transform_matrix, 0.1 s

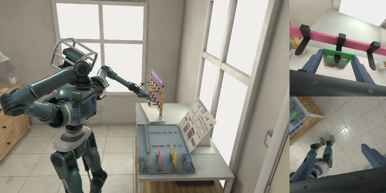R 333 -337 509, 1 0 -100, 0 -100 0, 110. L 288 759 150, 69 43 -58, 53 -85 0, 69. Base. Camera 815 -1016 933, -28 88 -38, 95 32 3
right matrix: 1.000 0.001 0.007 0.333 0.001 -1.000 -0.003 -0.337 0.007 0.003 -1.000 0.509; gripper: 0.110
left matrix: 0.490 0.527 0.695 0.288 0.301 -0.850 0.432 0.759 0.818 -0.003 -0.575 0.150; gripper: 0.069
base: 0.000 0.000 0.000

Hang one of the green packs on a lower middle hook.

right matrix: 1.000 0.001 0.007 0.333 0.001 -1.000 -0.002 -0.338 0.007 0.002 -1.000 0.509
left matrix: 0.490 0.528 0.694 0.290 0.301 -0.849 0.434 0.760 0.818 -0.004 -0.575 0.149; gripper: 0.065
